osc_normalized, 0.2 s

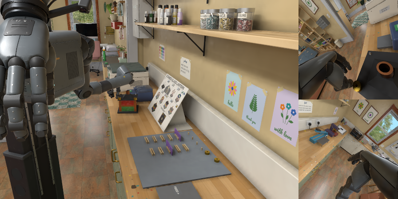R 479 -502 529, -1 0 -100, 50 -87 -1, 96, tips 17 -13 122, 29 106 123, 6 107 125, -18 107 121. L -34 706 125, 0 0 -100, 97 -26 0, 27, tips 12 -24 123, 25 -68 124, 6 -68 125, -13 -40 67. Base. Camera 740 -763 660, -31 89 -32, 94 33 0

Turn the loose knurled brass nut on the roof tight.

[0.000, 0.000, 0.000, 0.000, 0.000, 0.000, -1.00, 0.000, 0.000, 0.000, 0.000, 0.000, 0.000, 0.000, 0.000, 0.000, 0.000, 0.000, 0.000, 0.031, 0.063, 0.002, 0.000, 0.000, 0.000, 0.50, 0.011, -0.009, 0.001, 0.000, 0.000, 0.000, 0.000, 0.000, 0.000, 0.000, 0.000, 0.000, 0.000, 0.000, 0.002]
